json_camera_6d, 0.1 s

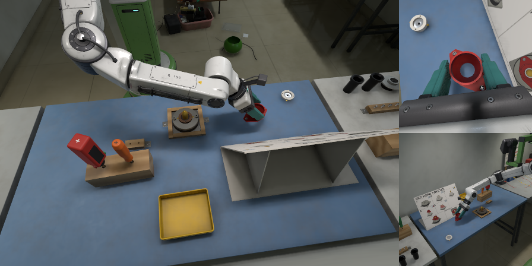R 205 -85 700, 69 37 63, 2 85 -52, 55. Base. Camera 638, -1 -52 -85
{"arm": {"position": [0.205, -0.085, 0.700], "rotation": [0.727, -0.370, -0.578, 0.020, 0.854, -0.521], "gripper": 0.055}, "base": [0.000, 0.000, 0.000]}

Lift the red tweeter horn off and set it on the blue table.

{"arm": {"position": [0.206, -0.066, 0.728], "rotation": [0.728, -0.370, -0.577, 0.021, 0.854, -0.520], "gripper": 0.045}, "base": [0.000, 0.000, 0.000]}
